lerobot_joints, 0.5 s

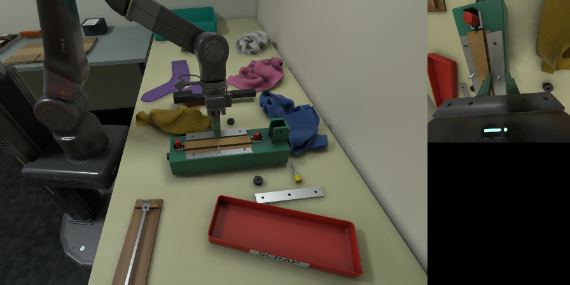R joints -10 31 93 -18 57 8, 538 -40 82, 5 -25 -97, -20 95 -26, 28. Torso joints 329. Base. Camera 597 -527 529, -10 70 -71, 99 10 -4
{"j1.pos": -9.6, "j2.pos": 31.1, "j3.pos": 92.6, "j4.pos": -17.8, "j5.pos": 57.1, "j6.pos": 7.8, "grip.pos": 26, "t1.pos": 329.0, "forward.pos": 0.0, "left.pos": 0.0, "turn_left.pos": 0.0}

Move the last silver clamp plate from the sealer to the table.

{"j1.pos": -9.9, "j2.pos": 29.1, "j3.pos": 90.2, "j4.pos": -17.0, "j5.pos": 61.3, "j6.pos": 6.0, "grip.pos": 22, "t1.pos": 329.0, "forward.pos": 0.0, "left.pos": 0.0, "turn_left.pos": 0.0}
